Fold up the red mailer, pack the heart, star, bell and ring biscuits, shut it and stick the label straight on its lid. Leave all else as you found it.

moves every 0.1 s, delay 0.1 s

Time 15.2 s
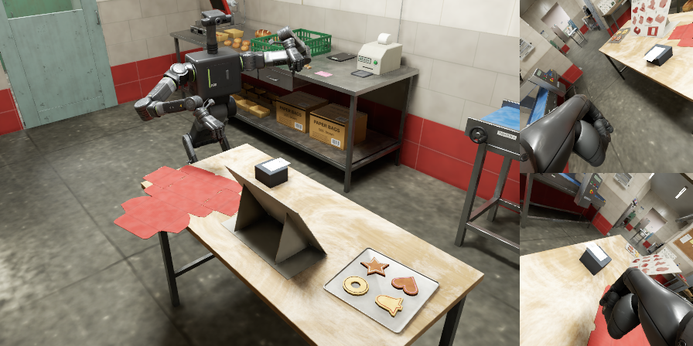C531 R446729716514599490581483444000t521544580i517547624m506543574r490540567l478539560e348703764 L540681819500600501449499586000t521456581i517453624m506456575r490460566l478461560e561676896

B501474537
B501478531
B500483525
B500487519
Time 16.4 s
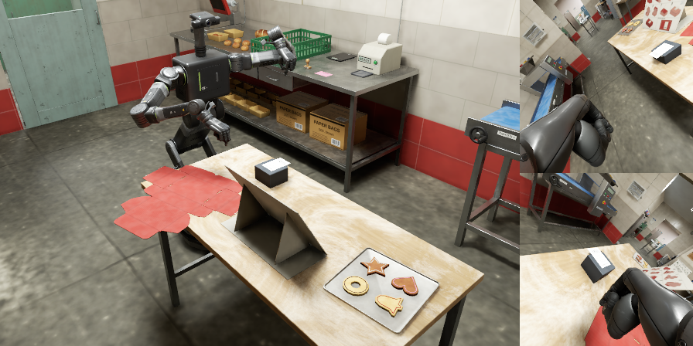C531 R448729706515599492588483456000t521544580i517547624m506543574r490540567l478539560e344703737 L527681821499600501438499578000t521456581i517453624m506456575r490460566l478461560e534676900

B503450500
B503444500
B503440500
B504437500
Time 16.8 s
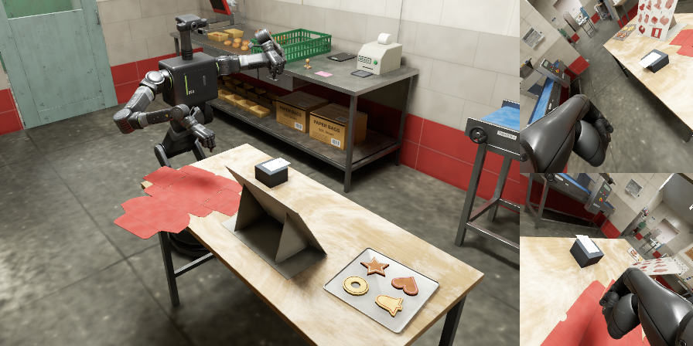C531 R433729692515599492588483456000t521544580i517547624m506543574r490540567l478539560e332703726 L511681807499600501438499578000t521456581i517453624m506456575r490460566l478461560e521676889

B504434500
B504432500
B504433500
B504434500
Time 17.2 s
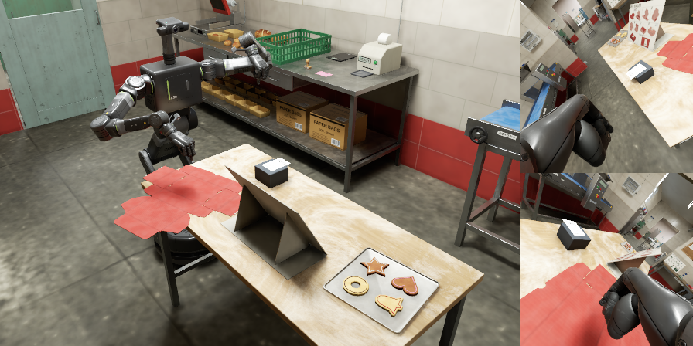C531 R412729673515599492588483456000t521544580i517547624m506543574r490540567l478539560e311703708 L490681788499600501438499578000t521456581i517453624m506456575r490460566l478461560e500676871

B504438500
B504440500
B503446500
B503452500
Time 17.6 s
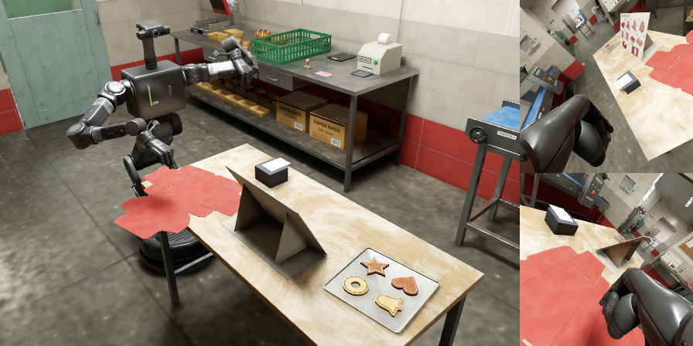C531 R392729655515599492588483456000t521544580i517547624m506543574r490540567l478539560e291703689 L470681770500600501438499578000t521456581i517453624m506456575r490460566l478461560e480676853

B502459500
B502466500
B502475500
B501484500
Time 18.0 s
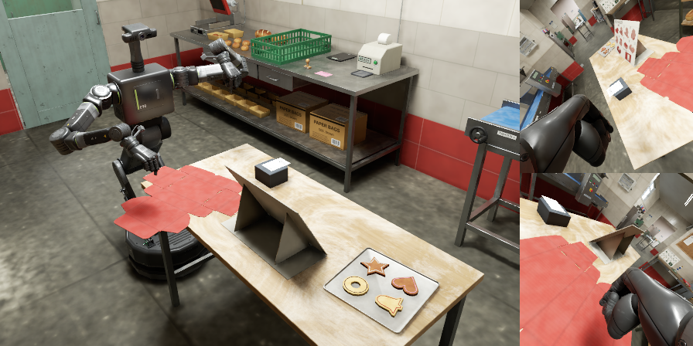C531 R379729644515598492588483456000t521544580i517547624m506543574r490540567l478539560e277703677 L457681759500600501438499578000t521456581i517453624m506456575r490460566l478461560e466676841

hold
hold
hold
hold
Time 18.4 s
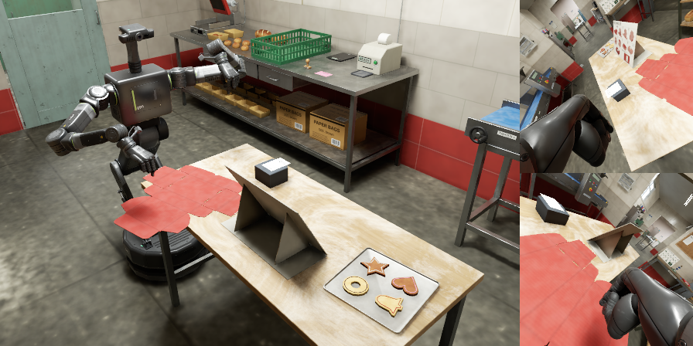C531 R378729643515599492588483456000t521544580i517547624m506543574r490540567l478539560e274703674 L456681757499600501438499578000t521456581i517453624m506456575r490460566l478461560e463676838

hold
hold
hold
hold
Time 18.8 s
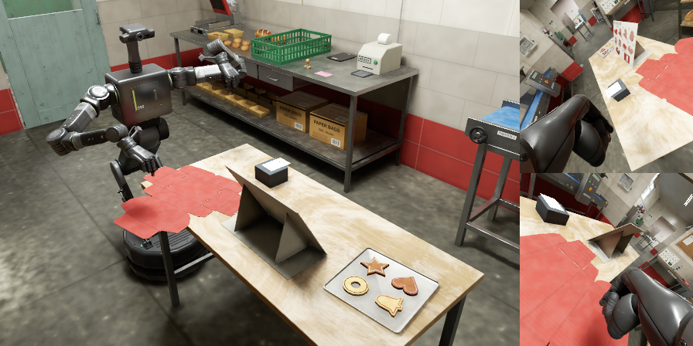C531 R378729642515599492588483456000t521544580i517547624m506543574r490540567l478539560e274703675 L456681757500600501438499578000t521456581i517453624m506456575r490460566l478461560e463676838

hold
R497503508501500502500 L502512484498502499500
R494507514502499504500 L505525467496504498500
R492511518503499505500 L506533457495505497500
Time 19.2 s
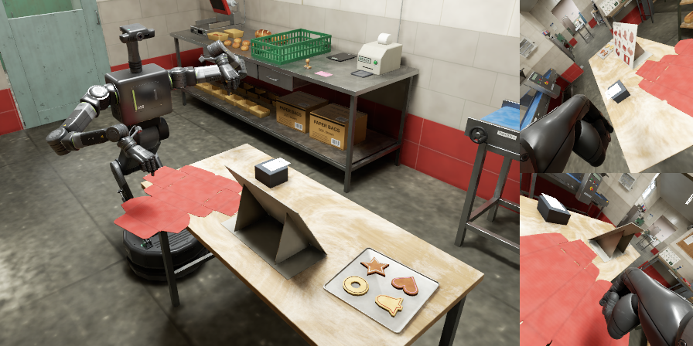C531 R377730645514599493588485456000t521544580i517547624m506543574r490540567l478539560e274703675 L457684753500600499439501580000t521456581i517453624m506456575r490460566l478461560e464677837

R492511517503499505500 L507531456494504497500
R492510518502500505500 L507531457494504497500
R492509518502500505500 L507532458494505497500
R492509519502499506500 L507532458494505497500
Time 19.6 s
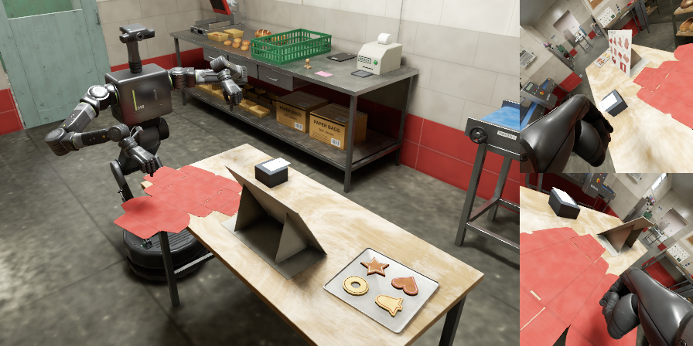C531 R373735652507600496589492456000t521544580i517547624m506543574r490540567l478539560e272703675 L460697735504600492445509583000t521456581i517453624m506456575r490460566l478461560e465683830

R492510518503499506500 L507532458494505497500
R492510518503499505500 L507532457494505497500
R492510518503499505500 L507532458494504497500e498516478
R492509519503499505500 L506531458494504497500
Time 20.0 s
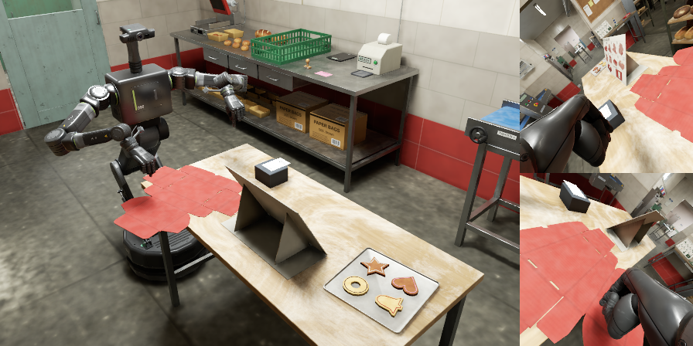C531 R370740660498600500590502457000t521544580i517547624m506543574r490540567l478539560e271704676 L464712715506598484452517586000t521456581i517453624m506456575r490460566l478461560e465693818

R492509519503500506500 L507531458494505497500
R492509518502500505500 L507532457494505497500
R493510518502499505500 L508532457494504497500
R492511518503499505500 L507532457494504497500
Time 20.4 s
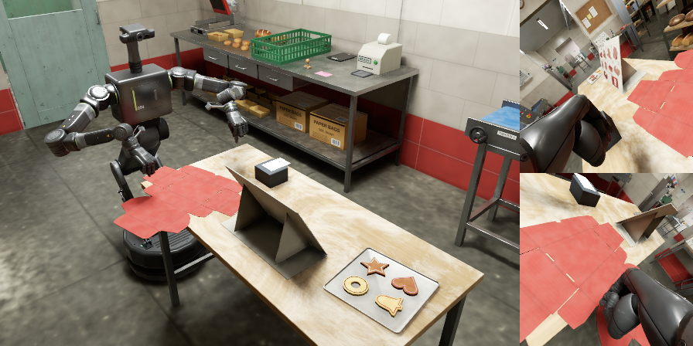C531 R367743666492600503590509457000t521544580i517547624m506543574r490540567l478539560e271705676 L466724700508597477458524587000t521456581i517453624m506456575r490460566l478461560e463698811

R492510519503499506500 L507531458494505497500
R492510519503499506500 L507532458494505497500
R493509519503499505500 L508532458494504496500
R493510518503499505500 L508532458494504496500e483512466
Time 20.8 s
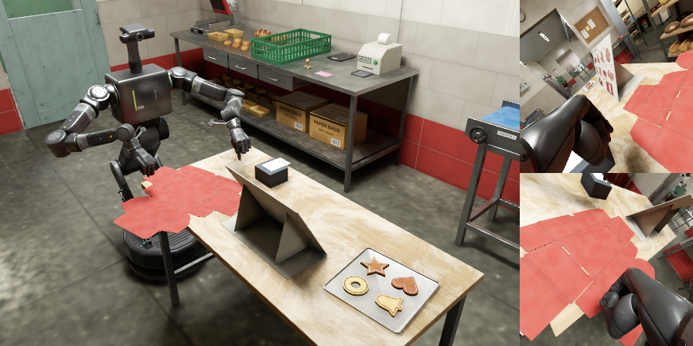C531 R363748673484598507590518459000t521544580i517547624m506543574r490540567l478539560e271706676 L470737682510595470464532588000t521456581i517453624m506456575r490460566l478461560e459706798

R493510518502500505500 L507532458494505497500e481509464
R492510518502500505500 L507531458494505497500e477506460
R493509518502499505500 L507529461494504497500
R495505512 L505517475
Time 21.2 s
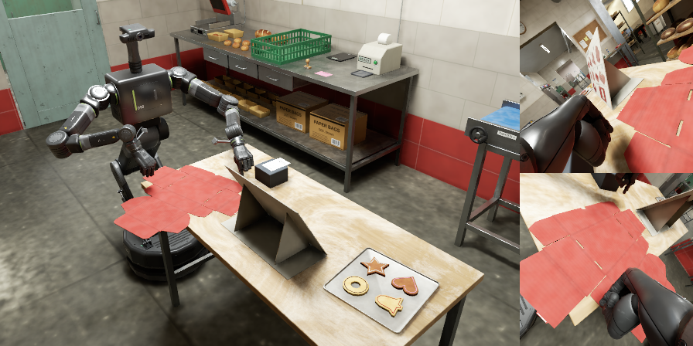C531 R360753681477597510588525460000t521544580i517547624m506543574r490540567l478539560e271707677 L473751664511592462472539588000t521456581i517453624m506456575r490460566l478461560e451709783

R498502505501500501500 L503506491
hold
hold
hold
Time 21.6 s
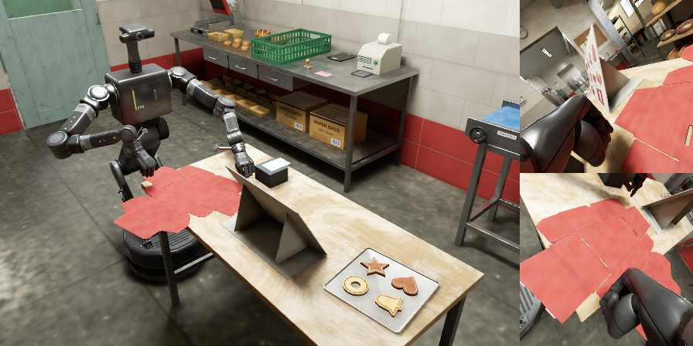C531 R359754683475596511588527461000t521544580i517547624m506543574r490540567l478539560e271708677 L474754659512591460473542587000t521456581i517453624m506456575r490460566l478461560e447710776

hold
hold
L500498501
L500498502
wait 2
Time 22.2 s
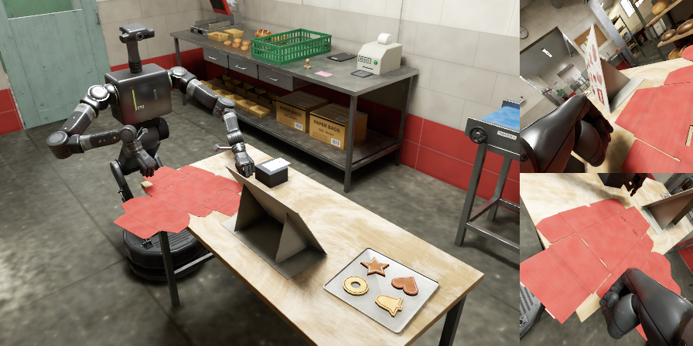C531 R359754682475596511588527461000t521544580i517547624m506543574r490540567l478539560e271708677 L474754660512591460473542587000t521456581i517453624m506456575r490460566l478461560e447710776

hold
R501516502500499501500 L497516500499501500500
R502531503 L496532499
R501532503 L496534500
R501520501 L498520500
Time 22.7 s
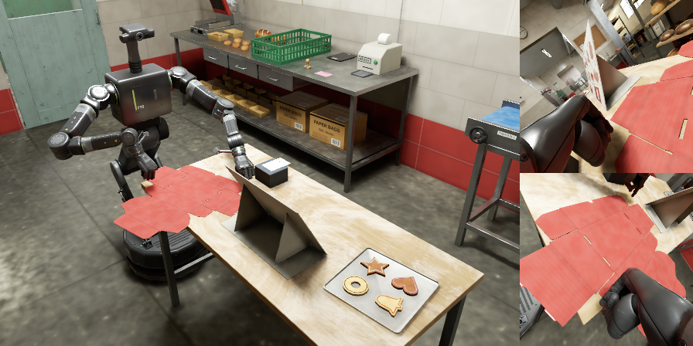C531 R359760683474596511588528462000t521544580i517547624m506543574r490540567l478539560e272710678 L473760659512591459474542587000t521456581i517453624m506456575r490460566l478461560e444712775

R500509501 L499509501
hold
Ri500503501
Li500499500
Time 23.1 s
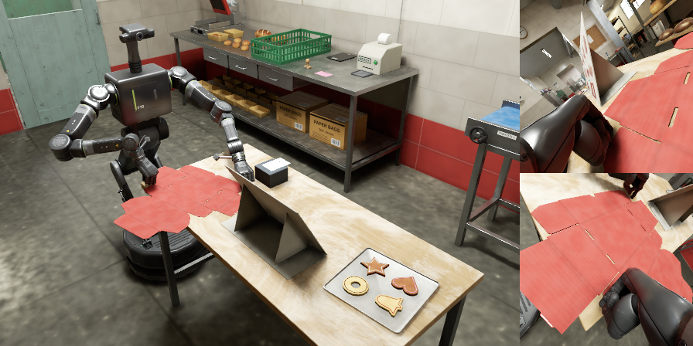C531 R360764682475596511588527462000t521544580i518544623m506543574r490540567l478539560e272712679 L473765659512590459474543586000t521456581i517453624m506456575r490460566l478461560e442714773

hold
R501503504500500500500i499506502 L497501501i500498501
R505501505499499499500i498507502 L491501501501501500500
R508499506499498499500i498508503e507500497 L488501501501502500500i499497501
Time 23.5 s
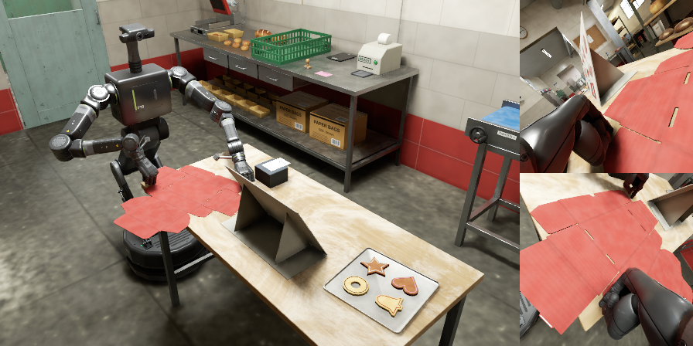C531 R360765682475596511588527461000t521544580i518543623m506543574r490540567l478539560e272712679 L472765659512590459474543586000t521456581i518454624m506456575r490460566l478461560e442714773

R508499504i498509503 L489500500
R503500504i499507502 L490501507501501500500
R494501507501499502500i498508502 L489500520503501501500
R487501510502499505500i499506502 L490500531505501501500i500502499
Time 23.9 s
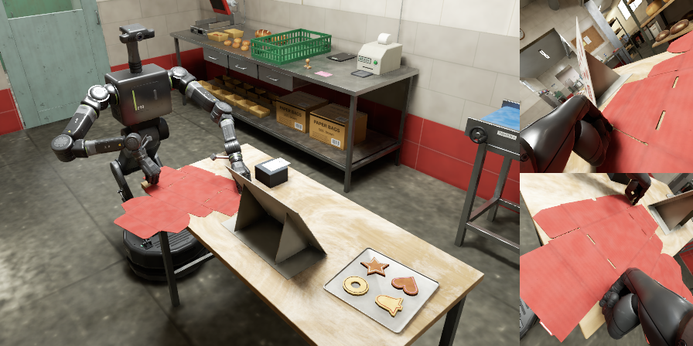C531 R363764683476597509589526463000t521544580i518545623m506543574r490540567l478539560e275713678 L468765659511591459476542587000t521456581i517450625m506456575r490460566l478461560e443716775

R483502511503500506500i499506502 L490499535505500501500e517505533
R484502509503500505500 L490500535505500502500i501504499
R487502506502500504500 L492500536506500502500i500502499
R490502504501500504500 L494500536506500502500i500501500
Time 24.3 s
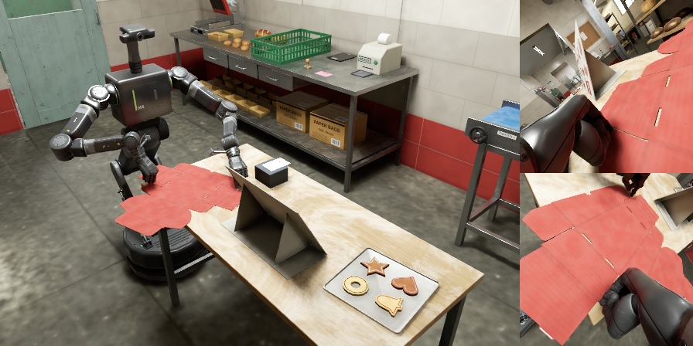C531 R358764687470595512588532464000t521544580i517547624m506543574r490540567l478539560e272711678 L464765672510593465476537590000t521456581i517452625m506456575r490460566l478461560e449719788

R491502504 L495500536506499502500i501504499
R492502504501500503500i499506502 L495501535506499502500i500502499
R493502503 L495501535506499502500i501505498
R494502502 L495501536506500501500i501504499
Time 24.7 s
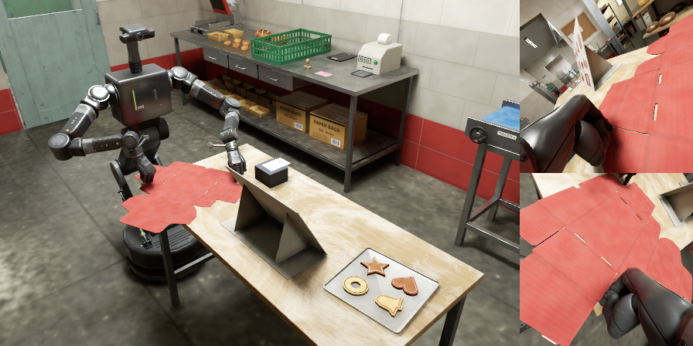C531 R355764688467593513586536464000t521544580i517547624m506543574r490540567l478539560e271711678 L462765686508596472474529592000t521456581i517450625m506456575r490460566l478461560e453719800

Ri499505502 L495501536506500501500
R496501501501501501500 L494501536506499502500
Ri499506502 L494501536506499502500i500504499
R498501501500500501500i498508502 L494501535506499502500
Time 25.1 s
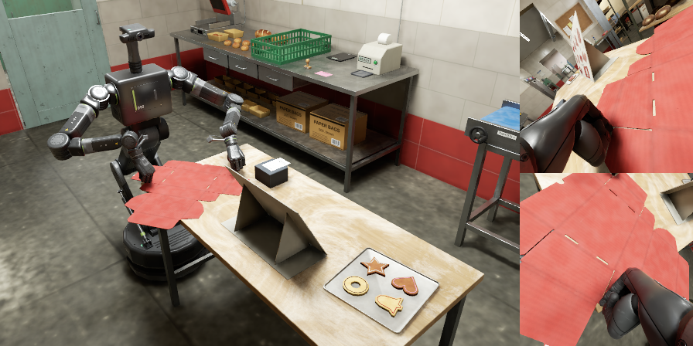C531 R353764688466593514586537464000t521544580i517547624m506543574r490540567l478539560e271710678 L460765702506598479472522594000t521456581i517450625m506456575r490460566l478461560e457717814

L494502536507499502500e506489525
R500502501 L493502535508500503500i501504498
Ri498509502 L493502535509500503500
R502501500500500499500 L493502535510500503500i501504499
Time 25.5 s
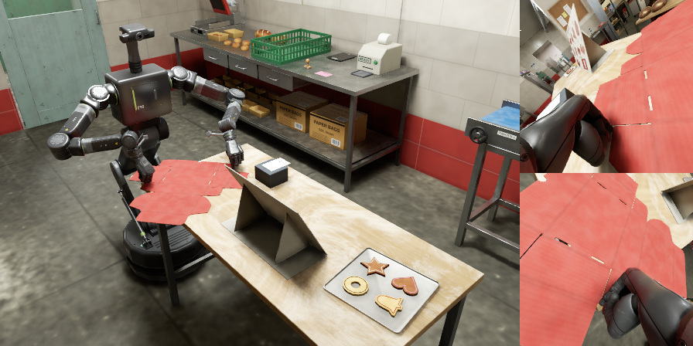C531 R353764688465593514586537464000t521544580i517546624m506543574r490540567l478539560e271710678 L458764714504599486471514595000t521456581i517452624m506456575r490460566l478461560e459714821

R503501497499500498500 L492502535511499503500i499500500
R505501494498501497500 L491502534511499503500i500501500
R507501491498502497500 L490502534511500504500i500502499
R508501490498502496500 L490502533511500504500
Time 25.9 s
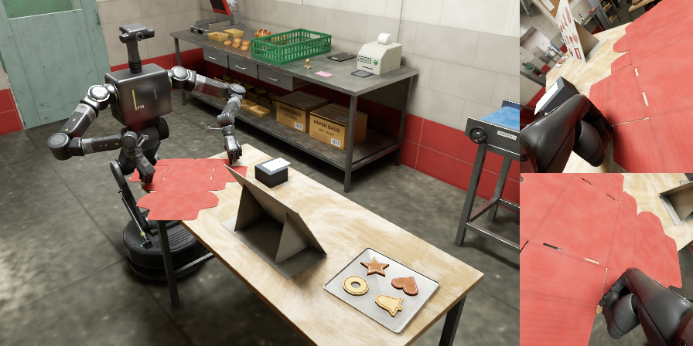C531 R354764687468594513586535464000t521544580i518546624m506543574r490540567l478539560e271711678 L454764727501600499470501595000t521456581i517453624m506456575r490460566l478461560e460710829

R510501488498502495500i498511503 L489502531511501503500i500503499
R513501484497502493500 L490502527510501503500i500503499
R516501478495503491500 L491501521508501502500
R519501474495504489500i498512503 L491501516507501502500i500499501
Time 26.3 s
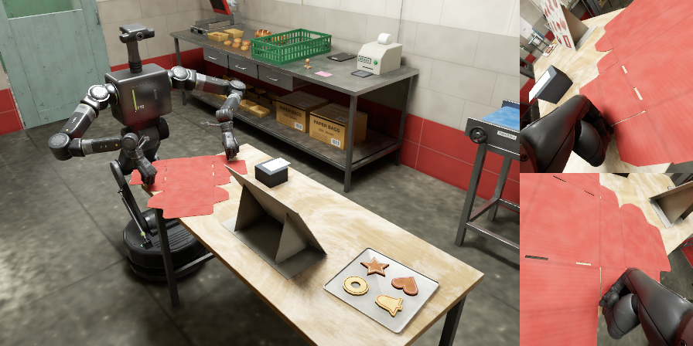C531 R359764682475596511588528461000t521544580i518546624m506543574r490540567l478539560e271711679 L450765740496599513471487595000t521456581i518456623m506456575r490460566l478461560e460706834

R520502473494504489500i498512503 L491500513507501502500
R521502474494503489500i498512503 L489500512507502502500i499498501
R521502477495502490500 L487501513507502502500
R520503479495502491500i498513503 L486501512507503502500i499498501
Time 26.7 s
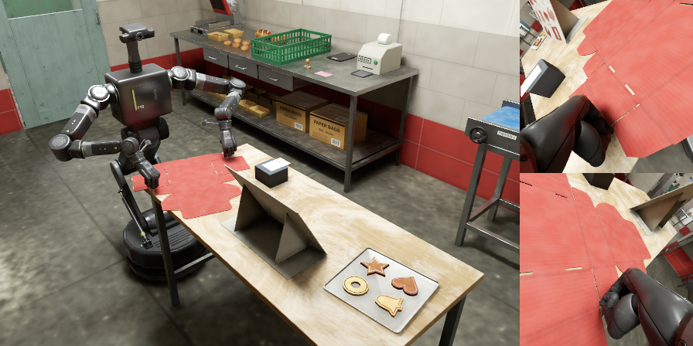C531 R368764672490599505589512455000t521544580i517547624m506543574r490540567l478539560e272713679 L446765746494597522473477594000t521457581i518456623m506456575r490460566l478461560e460705835

R517503483496502493500 L487501510506503502500i499496502
R512503486497502495500i498512503 L491500509505502501500i499495502
R505502488498502496500 L496500510504500501500
R499502490 L502491506502499500500i499495502
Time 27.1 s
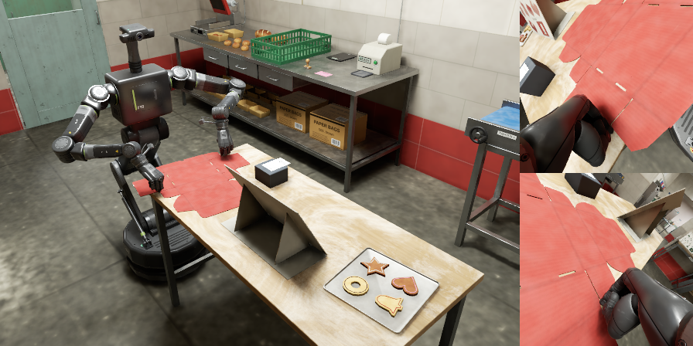C531 R375764665500600500588500453000t521544580i517548625m506543574r490540567l478539560e275715679 L441764751492595530477469592000t521456581i518455624m506456575r490460566l478461560e460705835

R496502491499502499500 L506474497498499500500i499497501e504486502
R497502494 L512468482493499498500e504488496
R498502496i499507501 L520480468489498496500i500501500
Ri499505501 L525494460486497495500i500502500
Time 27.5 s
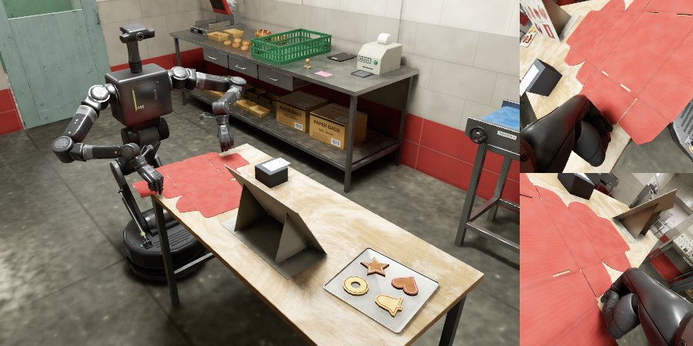C531 R375764661503600498587497451000t521544580i516555627m506543574r490540567l478539560e274715680 L445756748493597525475474593000t521456581i517451625m506456575r490460566l478461560e461702834

R499502498i499504501 L528499458484496495500
Ri499502500 L528499457483497495500
L528500457483497495500
R497503498500501500500i499500500 L528500457483497495500
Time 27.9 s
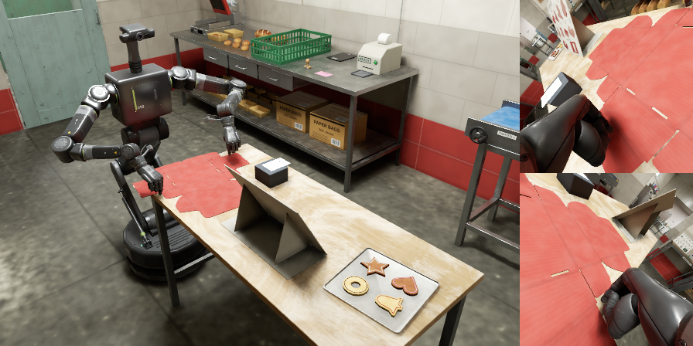C531 R375764661503600498587497451000t521544580i516555626m506543574r490540567l478539560e274715679 L456756730499600504470496595000t521456581i517453624m506456575r490460566l478461560e461706829

Ri500498500 L528500457483496495500
Ri500498500 L522500466487497495500e498509486
L511499482
Ri500497499 L503499495497500499500
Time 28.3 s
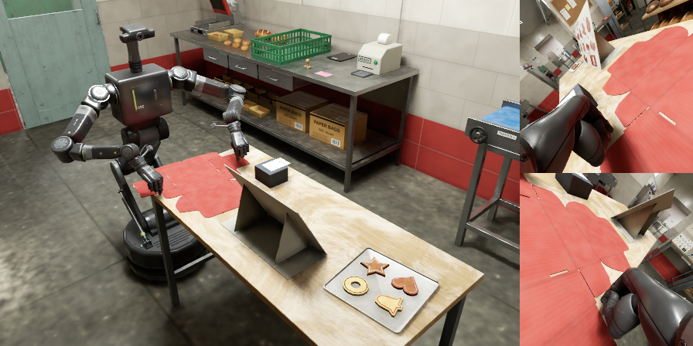C531 R375764661504600498587496450000t521544580i516554626m506543574r490540567l478539560e273715680 L466756716505599486466514593000t521456581i517453624m506456575r490460566l478461560e460710824

Ri500496499
Ri501495499
L499501500
R502502499499500500500i501496499 L501512498499499499500
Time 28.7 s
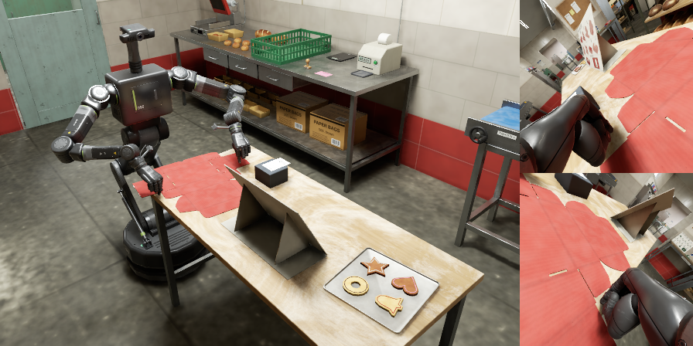C531 R375764660503600498587496450000t521544580i517550625m506543574r490540567l478539560e273715680 L467756714505599484466517593000t521456581i517453624m506456575r490460566l478461560e460710823

R505503498499500499500i500497499 L502523497
R505503499i500498499 L500524498
R503502502500499500500 L498517500500501500500
R502502507500498501500i500501500e502498498 L492508502501502500500
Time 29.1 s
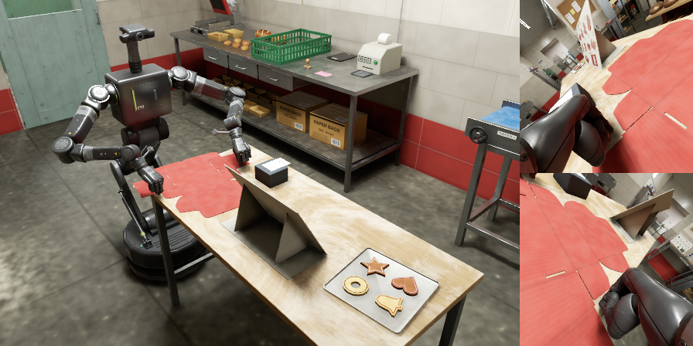C531 R376764659504600497587495450000t521544580i518543623m506543574r490540567l478539560e275716680 L467764713506598483466518592000t521456581i517453624m506456575r490460566l478461560e459714822

R502502511501498501500 L488502504502502501500
R501502511502498502500i499502501 L486502509503501501500
R499502509 L488502514504501501500i500499500
R499502508501499502500i499503501 L490502517505501502500
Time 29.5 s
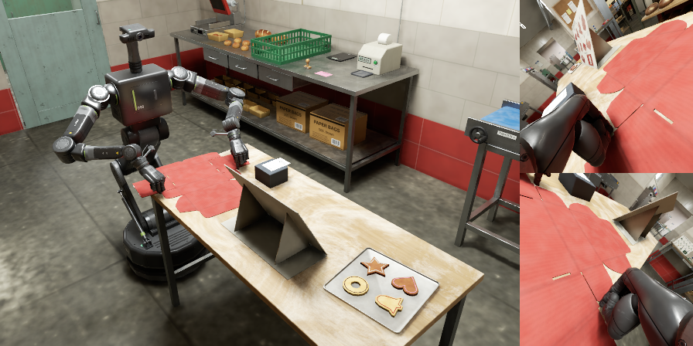C531 R377764662503600498588496452000t521544580i518545623m506543574r490540567l478539560e275715679 L463765715505599485467516593000t521456581i517452625m506456575r490460566l478461560e459713824

R498502508501499502500i499504501 L491502517506501502500i500499500
R498503509501499502500i499504501 L491502517506501502500i500498501
R498503509501499502500 L491502517506501502500
R498502509502499502500i499504501 L490502517506500502500
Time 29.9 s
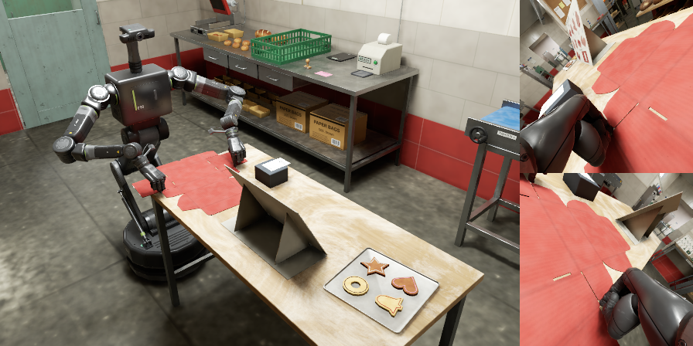C531 R377764664501600498588498453000t521544580i517547624m506543574r490540567l478539560e276715679 L460764721503600492468509594000t521456581i517451625m506456575r490460566l478461560e459711827

R498502508502499502500 L490503517506501502500i500502499
R499502508501499502500 L490503517506501502500i500503499
R499502507501499502500 L491502516506501502500i500503499
R498497501501500500500 L498497511504499501500
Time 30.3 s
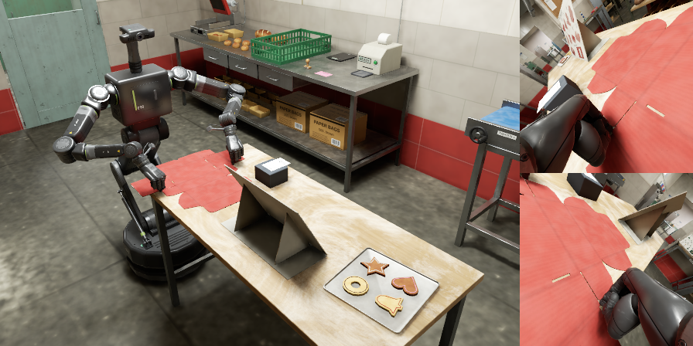C531 R376764666499600500589500454000t521544580i517547624m506543574r490540567l478539560e276715679 L457764727501600498469503595000t521456581i517452625m506456575r490460566l478461560e459710829

R497490495500501499500i499504501 L506490505501498500500
R498477492 L509477501499498500500
R499469494499501499500i500501501 L506468500498499500500e504485503
R499476498 L501476501
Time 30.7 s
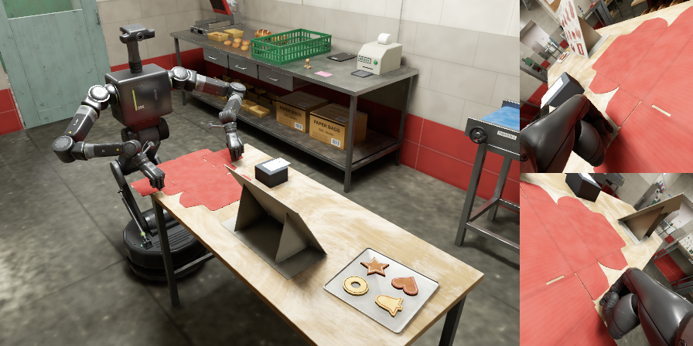C531 R376760665500600500589500454000t521544580i517547624m506543574r490540567l478539560e275714678 L458761730500600500467500594000t521456581i517454624m506456575r490460566l478461560e460708831

hold
hold
L500499500
hold
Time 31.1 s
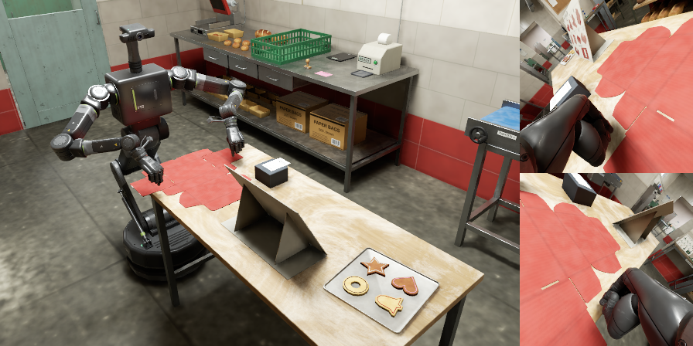C531 R376755665500600499588499453000t521544580i517548624m506543574r490540567l478539560e275711677 L458755730500600499467501594000t521456581i517454624m506456575r490460566l478461560e461705832

hold
Li500498501
Lt500499508i499490503m500500504r500500501
Lt498507528i499476505m499497520r500502513l500502505
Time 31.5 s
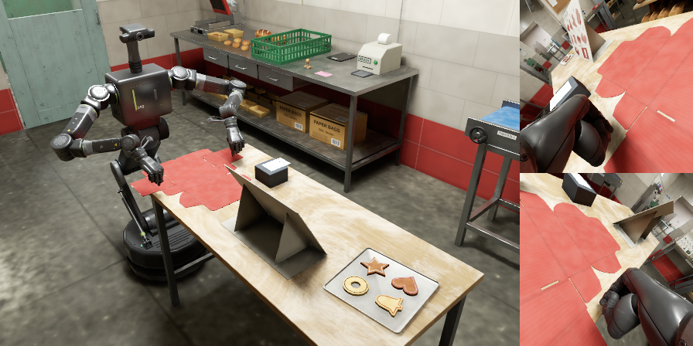C531 R376755664500600499588499453000t521544580i517548624m506543574r490540567l478539560e275711677 L458755730500600499467501594000t521456581i517452625m506456575r490460566l478461560e461705832

Lt496531542i501458503m498476542r498489539l500500526
Lt495549533i504454498m498446544r497453553l497475546
Lt497547513m499449527r497436538l493439537
Lt499526500i503482496m500467507r500454514l494438514
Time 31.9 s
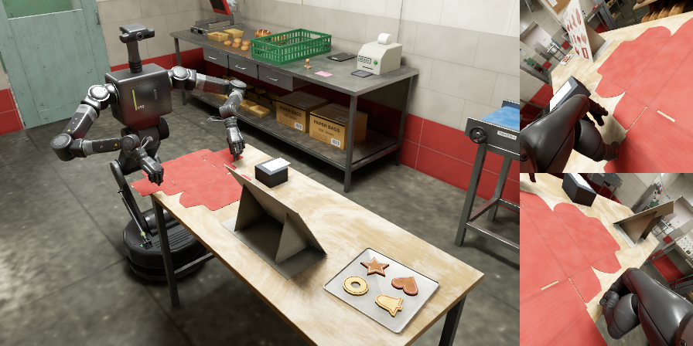C531 R376755664500600499588499453000t521544580i517548624m506543574r490540567l478539560e275711677 L458755730500600499467501594079t516500625i520402627m504410626r487419623l474436609e461705832

Lt500512498m500483500r501479500l499465496
Lr500489498l501488495
Lr500492499l500494497
B498500500
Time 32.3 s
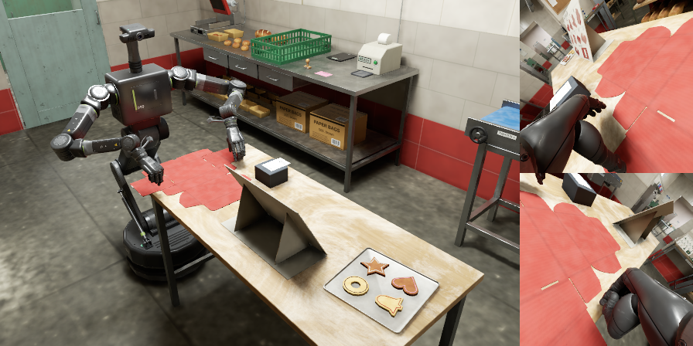C531 R376755664500600499588499453000t521544580i517548624m506543574r490540567l478539560e275711677 L458755730500600499467501594096t515512623i521395624m504394626r488396622l473399604e461705832

Lr500499500 B488501500
B473503500
B460505499
B457505499
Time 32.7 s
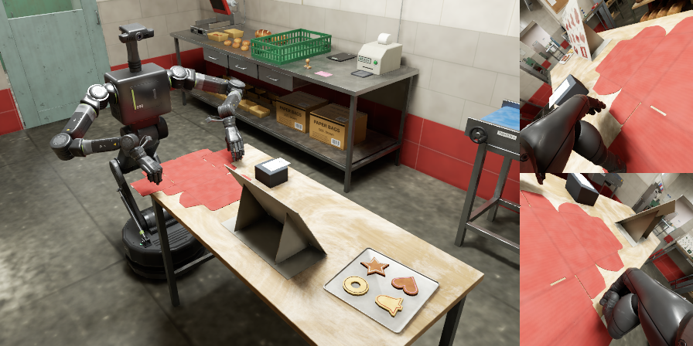C531 R372755670500600500588500453000t521544580i517548624m506543574r490540567l478539560e272711682 L455755735500600500467500594096t516512623i521394624m504394626r488393622l472396602e458705836

B464504499
B480502500
hold
hold
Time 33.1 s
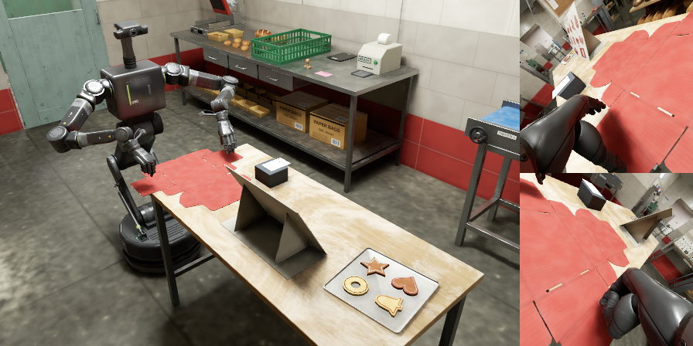C531 R364753683501600498588499453000t521544580i517548624m506543574r490540567l478539560e264711695 L446754748501600498467502594096t516512623i521394624m504394626r488393622l472396602e450705848

hold
hold
hold
hold
